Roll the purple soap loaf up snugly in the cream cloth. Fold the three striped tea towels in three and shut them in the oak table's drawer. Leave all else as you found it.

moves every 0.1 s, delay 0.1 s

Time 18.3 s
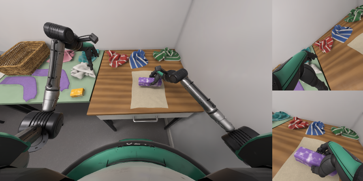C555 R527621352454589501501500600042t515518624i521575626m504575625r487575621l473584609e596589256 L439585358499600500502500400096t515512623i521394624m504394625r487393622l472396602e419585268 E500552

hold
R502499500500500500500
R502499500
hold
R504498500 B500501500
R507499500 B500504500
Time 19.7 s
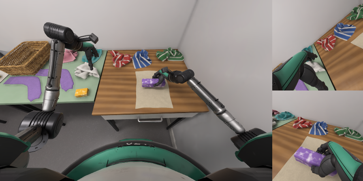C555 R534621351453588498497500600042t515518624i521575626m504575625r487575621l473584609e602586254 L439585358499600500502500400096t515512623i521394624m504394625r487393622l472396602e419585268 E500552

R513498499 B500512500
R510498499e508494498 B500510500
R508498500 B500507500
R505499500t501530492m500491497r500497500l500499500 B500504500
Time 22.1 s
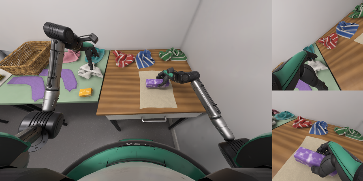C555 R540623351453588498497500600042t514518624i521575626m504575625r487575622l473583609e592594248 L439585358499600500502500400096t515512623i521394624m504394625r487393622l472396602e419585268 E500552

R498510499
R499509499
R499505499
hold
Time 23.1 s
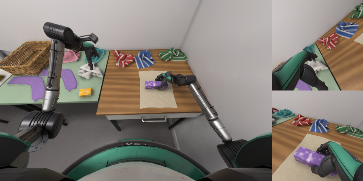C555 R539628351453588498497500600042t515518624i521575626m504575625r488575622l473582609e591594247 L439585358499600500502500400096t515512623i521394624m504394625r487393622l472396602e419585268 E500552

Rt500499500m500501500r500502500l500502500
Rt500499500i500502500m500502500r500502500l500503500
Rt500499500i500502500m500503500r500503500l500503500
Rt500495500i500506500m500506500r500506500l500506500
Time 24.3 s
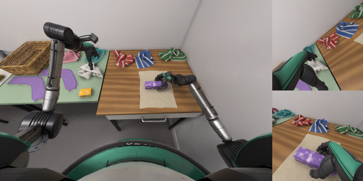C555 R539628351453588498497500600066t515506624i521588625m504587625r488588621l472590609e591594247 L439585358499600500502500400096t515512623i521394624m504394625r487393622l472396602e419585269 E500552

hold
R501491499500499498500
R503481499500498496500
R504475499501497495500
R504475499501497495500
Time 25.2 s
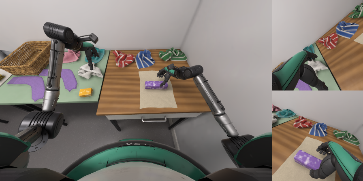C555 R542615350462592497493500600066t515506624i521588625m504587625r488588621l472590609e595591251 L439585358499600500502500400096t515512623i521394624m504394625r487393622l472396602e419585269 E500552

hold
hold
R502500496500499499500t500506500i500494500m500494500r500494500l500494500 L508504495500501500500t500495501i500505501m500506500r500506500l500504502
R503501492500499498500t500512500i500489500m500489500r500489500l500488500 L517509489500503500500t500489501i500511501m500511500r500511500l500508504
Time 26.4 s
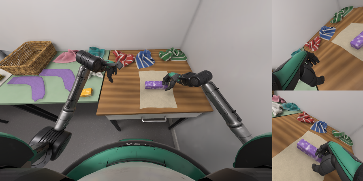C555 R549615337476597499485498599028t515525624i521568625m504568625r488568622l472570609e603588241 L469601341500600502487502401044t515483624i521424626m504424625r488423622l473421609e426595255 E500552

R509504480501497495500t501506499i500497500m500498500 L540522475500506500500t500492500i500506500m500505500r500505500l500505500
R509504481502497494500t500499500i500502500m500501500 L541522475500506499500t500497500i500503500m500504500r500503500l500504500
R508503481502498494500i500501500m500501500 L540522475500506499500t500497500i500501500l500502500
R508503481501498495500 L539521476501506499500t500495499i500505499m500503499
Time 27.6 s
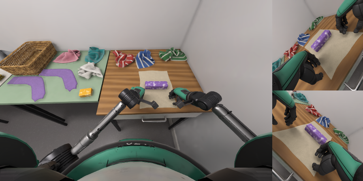C555 R559625316495600503474496597026t515527624i521567625m504568625r488568622l472570609e612579220 L508625316501600503467503406026t515474624i521433625m504433625r488432622l473430609e437602240 E500552

R505512489 L515513487500503500500
R503508492500499498500 L511509491
R500500500500500500500 L496497503500499500500
L493493506
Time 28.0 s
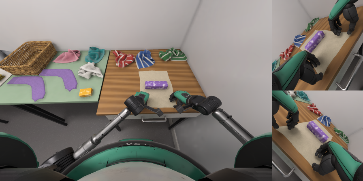C555 R561628314498600503473496596026t515527624i521567625m504568625r488568622l472570609e613578217 L514630311501600503464503407026t515474624i521433625m504433625r488432622l473430609e439603237 E500552

hold
hold
hold
Re496504498
Re485513493
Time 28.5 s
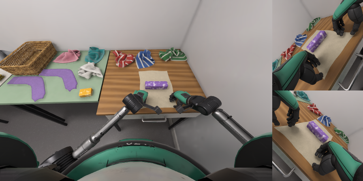C555 R561628314498600503473496596026t515527624i521567625m504568625r488568622l472570609e613578216 L512628313501600503465503406026t515474624i521433625m504433625r488432622l473430609e438603238 E500552

Re475521488
Re469523487
Re467523489
Re465521490
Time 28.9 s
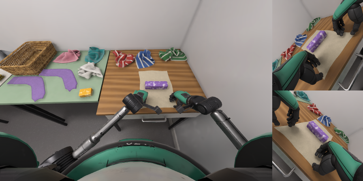C555 R561628314497600503473496596026t515527624i521567625m504568625r488568622l472570609e604585212 L512628313501600503465503406026t515474624i521433625m504433625r488432622l473430609e438603238 E500552

R501500501e463520492
Re467516494
R500500500
hold
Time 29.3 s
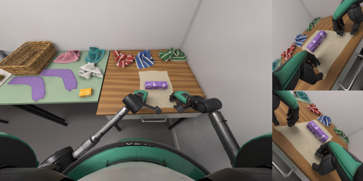C555 R561628314497600503473496596026t515527624i521567625m504568625r488568622l472570609e590593209 L512628313501600503465503406026t515474624i521433625m504433625r488432622l473430609e438603238 E500552

hold
R500502500 L501502500
R500503500 L502504500
R500506500500500499500 L503506500500501500500
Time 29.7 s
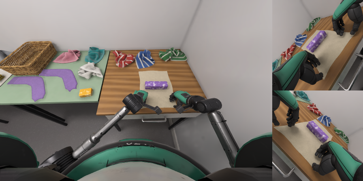C555 R561629314497600503473496596026t515527624i521567625m504568625r488568622l472570609e589593209 L512629313501600503465503406026t515474624i521433625m504433625r488432622l473430609e438603238 E500552

R501507501 L504507499
R501508501 L504508499e498500503
R501508501 L504508499e496499505
R501507500500500499500 L503507500
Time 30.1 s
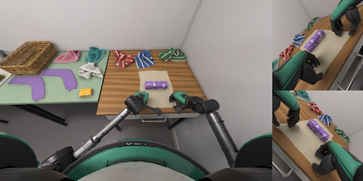C555 R561632314498600503473496596026t515527624i521567625m504568625r488568622l472570609e589593209 L513631313501600503465503407026t515474624i521433625m504433625r488432622l473430609e438603238 E500552

R500504500 L503505500500501500500
R500502500
hold
Rt500500501
hold
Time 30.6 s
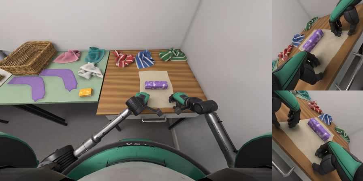C555 R561633314499600503473497596025t515527624i521567625m504568625r488568622l472570609e588593208 L514633313501600503464503407026t515474624i521433625m504433625r488432622l473430609e438602239 E500552

Rt500499501
R500502500 L500502500
L500503500
hold
L500503500
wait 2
Rt500505500i500495500m500495500r500495500l500495500 Lt500496500i500505500m500504500r500505500l500505500
L499501500
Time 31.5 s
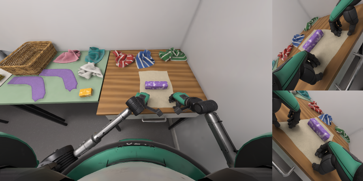C555 R561633314499600503473497596025t515527625i521567625m504568625r488568622l472570609e588593209 L514634313501600503464503407025t515474624i521433625m504433625r488432622l473430609e438603239 E500552

Rt500506500i500495500m500495500r500495500l500495500 Li500505500m500504500r500505500l500505500
R500502501t500507499i500495500m500495500r500495500l500494500 L500501501t500496500i500506500m500504500r500505500l500505500
Rt500507499i500495500m500495500r500495500l500494500 Lt500496500i500505500m500504500r500505500l500505500
Rt500506499i500495500m500495500r500495500l500494500 Li500506500m500504500r500505500l500505500
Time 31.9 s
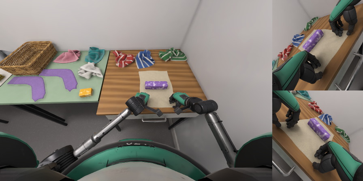C555 R561633314499600503473497596014t515531625i521560625m504561625r488561622l472563609e588593209 L514633313501600503464503407016t515470624i521440626m504438625r488439622l472437609e438602239 E500552

Rt500505500i500495500m500495500r500495500l500494500 Lt500495500i500506500m500504500r500505500l500506500
Rt500505500i500495500m500495500r500495500l500494500 Lt500495500i500506500m500504500r500505500l500506500
Rt500505500i500495500m500495500r500495500l501494500 Lt500495500i500506499m500504500r500505500l500506500
Rt500506500i500494500m500495500r500495500l501494500 Lt500495500i500506499m500505500r500505500l500506500
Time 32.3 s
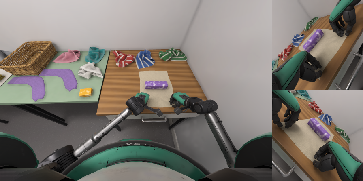C555 R561633314499600503473497596004t515536625i521554626m504555625r488555622l472555609e588594209 L514633313501600503464503407005t515465624i521447626m504443625r488445622l472444609e438603239 E500552

Rt500506500i500494499m500495500r500495500l501495500 Lt500495500i500505499m500505500r500505500l500506500
Rt500507500i500494499m500494500r500495500 Lt500494500i500504499m500505500r500506500
Rt500508499r500496500 Lt500494500m500505500
Ri500499499m500498499 Lt500492499m500505500
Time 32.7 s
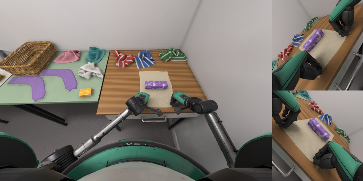C555 R561633315499600503473497596000t515539626i522549625m504549626r488549622l473550610e588593209 L514633313501600503464503407000t514462625i521451625m504449625r487452622l472450610e438603239 E500552

Rt502521492i498491496m501494497 Lt501491499m500504500
Rt504536483i497484492m501490494 Lt501489497i499504499m500501499
Rt507545474i497478488m502487493 Lt503474488i498513494m500506496
L500501501t505461478i497522489m501510494
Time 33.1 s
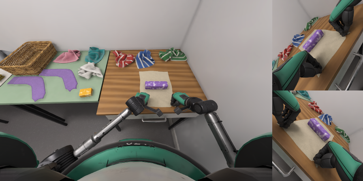C555 R561633314499600503473497596000t512545624i521547625m502547625r488547622l473549610e588593209 L514633313501600503464503407000t514459626i521450626m504451626r487453622l472451609e438602239 E500552

R500497501t508537478 L500498501t507458475i497524488m501511494
R500494502t508535478 L500494502
R500489503 L500488503
R500486504 L500485504
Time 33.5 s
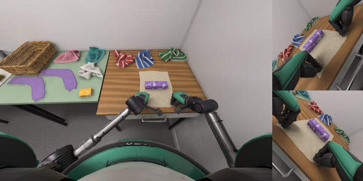C555 R561632315499600503473497596000t513550623i522547625m502548625r488547622l473549610e588594209 L514632313501600503464503407000t514454624i522452625m507450626r487453622l472451609e438602239 E500552

R500484505 L500484505e497497514
R500485504 L500485505e493496519
R500488503 L499488503t501502500i499499500m497499499r500498500e495496515
R500492503t502493502i499503501m502503500r500504500l500504500 L500491502i499498500r500496500l500497500
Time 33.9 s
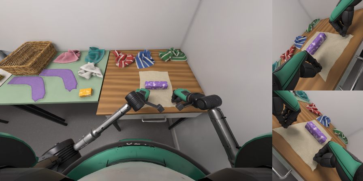C555 R561626316499600503473497596000t513550623i522547625m502548625r488547622l473549610e589594212 L514626315501600503464504407000t514454624i522452625m507450626r487453622l472451609e437601244 E500552

R500495502 Lm497500499
Lt503478490i498512495m499506497
Rt502499500i499498499m500500499 Lt503479490i499512495
Rt502503498i500496498m500499499 Lt502489496i500507498m500503499
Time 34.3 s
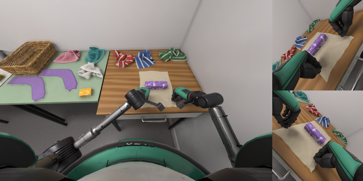C555 R561624317499600503473497596000t513547624i521551626m504550626r488551622l473553609e590594213 L514624315501600503464503407000t513454623i521449626m503450625r487450622l472448609e437601246 E500552

Rt502502498m499499499 Lt501501500i500502500m501500500
Rt501500499i500498499m499500500
Rt501498500i500499500m499501500 Lt501501500i500501500m500501500
R500501500t501494501i501504501m499505501r500503500l499503500 L500500500t501503500i500497500m500497500r500496500l500496500
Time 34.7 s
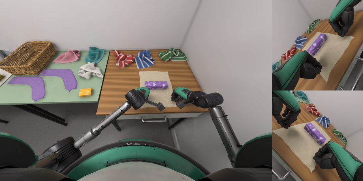C555 R561624317499600503473497596000t513547622i522550625m503550625r488551622l473553610e590594213 L514624315501600503464503407000t514456623i522449626m504449625r487449622l472448609e437601246 E500552

R499502501t500481503i502515503m498516503r499513501l498512502 L501501501t500516502i502485502m500490501r500488501l498485502
R498503502t500467502i502531503m499529503r500523501l498524501 L502503502t500528501i500473501m500473501r500477501l499475501
R496504503t500469500i501527500m499526500r500524500l500523500 L503505503t500529500i500473501m500471500r500476500l501478500
R496505504t501480499i499518498m501517498 L504505504t501519499i499480498m500480499l501486499
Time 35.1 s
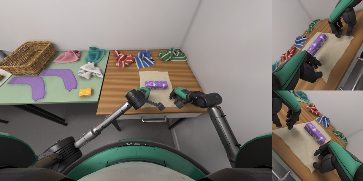C555 R561625318499600503473497596031t513525625i524571629m501570628r487567623l471570611e590594214 L515625316501600503464503407028t514475625i523432629m504432627r487433623l470429611e437601246 E500552

R495506504i498506497m502508498r500510499l502510498 L504505504i499490498r500489499l502491498
R496506504i498502499m502503499 L504505504
R496505504 L503506503i499499499e498498507
R496504503i499500500m501500500 L503505503t500499500i499501499e496497510
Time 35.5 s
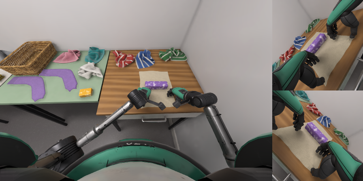C555 R559628319499600503473497596056t514511624i522582626m503582626r487581622l473583609e588595215 L516628318501600503464503407055t515488624i522418626m504419625r487419622l473417609e439601247 E500552

R496504503t501501501 L502504502e495497510
Rm501499500 L501502502e497498506
L501501500e498499503
Ri500499499
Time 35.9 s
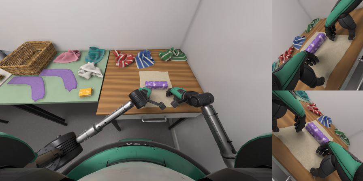C555 R558629320499600503473497596055t515512624i521582626m504582626r487581622l473584609e588596216 L517629318501600503464503407053t515487624i521419625m504419625r487418622l473417609e437600250 E500552

hold
hold
R500501500 L499501500
R500503500 L500503500
R500505500 L500505500
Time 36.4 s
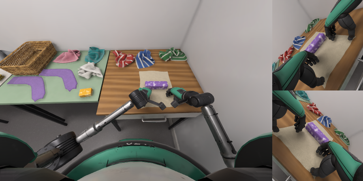C555 R558629320499600503473497596054t515512625i521581625m504581626r487581622l473584609e588596216 L517629318501600503464503407053t515487624i521419625m504419625r487418622l473417609e437600251 E500552

R500506500 L500506500
R500507500 L500507500
R500507500 L500507500
R500505500 L500506500
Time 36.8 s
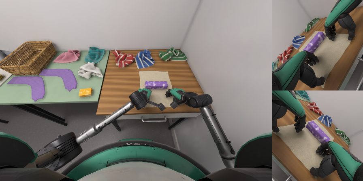C555 R558632320499600503473497596054t515512625i521581625m504581626r487581622l473584609e587596215 L517632318501600503464503407053t515487624i521419625m504419625r487418622l473417609e437600250 E500552

R500503500 L500504500
L500502500
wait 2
R500501500t500505500i500495501m500495500r500495500l500494500 Lt501495500i500505500m500505500r500505500l500506500
hold
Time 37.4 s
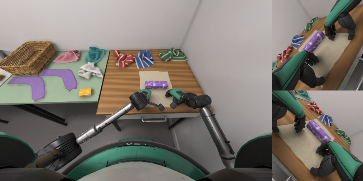C555 R558633320499600503473497596054t515512625i521581625m504581626r487581622l473584609e587596215 L517633318501600503464503407053t515487624i521419625m504419625r487418622l473417609e437600250 E500552

Rm500494500r500495500 Li500505500m500505500r500505500l500506500
Rt501505500i500495500m500494500r500495500l500496500 Lt500496500i500505500m500505500r500505500l500504500
Lt500496500r500504500
Rt500505500
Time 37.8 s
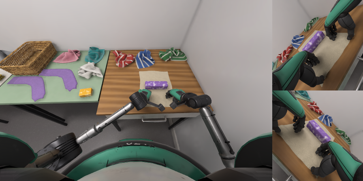C555 R558633320499600503473497596045t515515625i521575626m504575626r487576622l473578609e587596215 L517633318501600503464503407043t515483624i521425625m504425625r487424622l473424609e437600250 E500552

Rt500501500i500498500r500498500l500498500 Lt500500501r500503500l500502500
Rt500505499i500496499m500498499r500493500l500493500 Lt500496500i500503500m500502500r500506500l500506500
Rt501509499i499493499m500496499r500492500l500492500 Lt500499500i500501500m500501500r500500499l499500500
Rt500504500i500501500m500501500r500502500l500501500 Lt500497500i500502500m500502500r500502500l500502500
